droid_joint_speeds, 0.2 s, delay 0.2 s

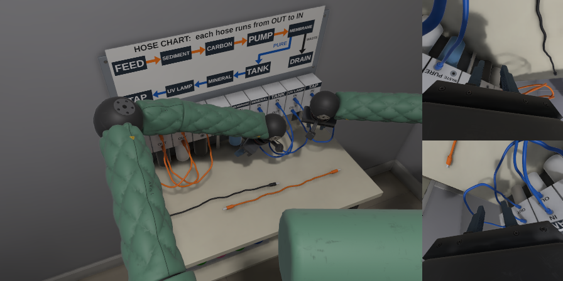R joints 116 64 -117 124 -114 82 -85, 716 -385 989, 42 -27 -86, 56 83 1, 37. L joints 108 8 -115 102 -102 86 -43, 745 -106 920, 43 34 -84, -67 75 -4, 37. Torso joints 597. Camera -40 217 1827, 68 -18 -71, -28 -96 -3

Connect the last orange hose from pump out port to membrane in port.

[-0.17, 0.03, -0.07, 0.06, -0.06, 0.28, 0.73, 0.67, -0.10, -0.02, -0.05, 0.09, 0.23, 0.23, 0.73, 0.67, 0.001]
